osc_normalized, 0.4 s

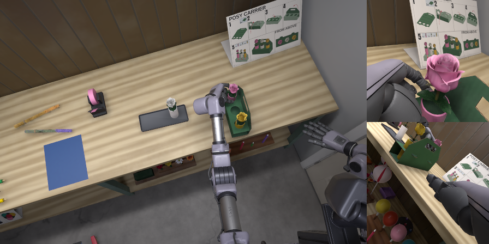R 474 -237 855, 20 17 -97, 72 65 26, 28, tips 56 104 74, 30 140 101, 5 153 102, -20 144 98, -44 120 89. L 747 135 883, -2 -67 -74, -100 1 2, 31, tips 15 -15 124, 23 -77 126, 5 -44 66, -12 -41 58, -28 -39 52. Base. Camera 167 311 2144, 34 5 -94, -7 -99 -8

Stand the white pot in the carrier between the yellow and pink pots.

[0.000, 0.000, 0.000, 0.000, 0.000, 0.000, 0.43, 0.000, 0.000, 0.000, 0.000, 0.000, 0.000, 0.000, 0.000, 0.000, 0.000, 0.000, 0.000, 0.000, 0.000, 0.000, -0.025, 0.249, 0.120, 0.000, 0.000, 0.035, 0.36, 0.000, 0.000, 0.000, 0.000, 0.000, 0.000, 0.000, 0.004, 0.030, 0.001, 0.007, 0.029, 0.002, 0.006, 0.024, 0.000, 0.000, 0.000]
